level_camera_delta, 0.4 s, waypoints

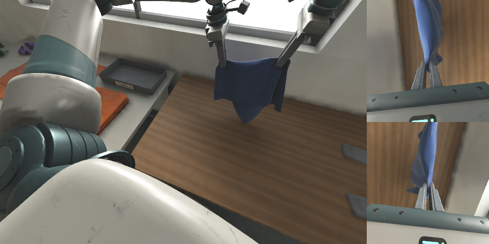R 364 281 482, 2 98 18, 36 -17 92, 8. L 174 331 560, 34 94 6, -32 17 -93, 10. Base. Head 32 54. Camera 1434, 0 81 59, 100 0 0

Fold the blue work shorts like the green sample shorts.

R493478482500500500496 L521533471486500467496 B500500500
